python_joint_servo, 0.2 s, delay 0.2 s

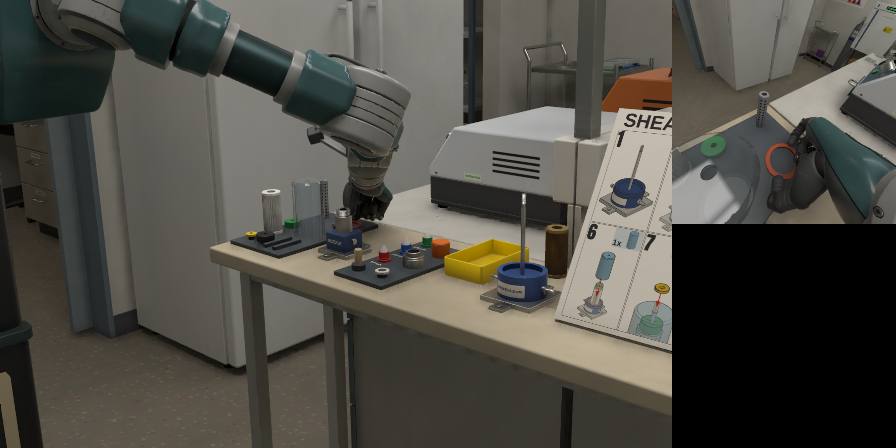R joints 58 35 -86 82 71 -30 26, 576 -8 6, -16 33 -93, 89 45 0, 31, tips 17 15 107, 16 78 108, 6 44 69, -10 40 61, -21 39 56. Torso joints 836. Base. Camera -475 -1179 462, 63 72 -27, 74 -67 -4
arm.servo_j([1.020, 0.617, -1.500, 1.423, 1.235, -0.531, 0.454])
arm.gripper.move(0.031)
arm.move_thumb(0.017, 0.015, 0.107)
arm.move_index(0.016, 0.078, 0.108)
arm.move_middle(0.006, 0.044, 0.069)
arm.move_ring(-0.010, 0.040, 0.061)
arm.move_little(-0.021, 0.039, 0.056)
torso.move(0.836)
base.move(0.000, 0.000, 0.000)

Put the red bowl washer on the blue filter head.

arm.servo_j([1.025, 0.624, -1.496, 1.440, 1.226, -0.543, 0.468])
arm.gripper.move(0.016)
arm.move_thumb(0.016, 0.019, 0.107)
arm.move_index(0.016, 0.075, 0.108)
arm.move_middle(0.006, 0.044, 0.066)
arm.move_ring(-0.010, 0.041, 0.059)
arm.move_little(-0.021, 0.040, 0.053)
base.move(0.000, 0.000, 0.001)
